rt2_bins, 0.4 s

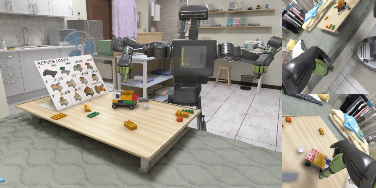R 363 -393 274, 3 0 -100, 100 -7 3, 71, tips 15 -12 123, 15 104 124, 6 44 75, -10 40 66, -22 39 59. L 234 358 275, -1 0 -100, -64 77 0, 6, tips 15 -32 125, 16 -62 125, 6 -43 75, -10 -40 66, -22 -39 60. Base. Camera 1475 -191 529, -95 -11 -29, -11 99 0

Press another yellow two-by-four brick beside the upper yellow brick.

0 161 136 136 128 129 146 104 128 138 129 128 123 129 128 128 128 128 128 128 128 128 128 128 128 128 128 128 128 239 128 128 128 128 128 128 128 128 128 128 128 128 128 128 128 128 128 128
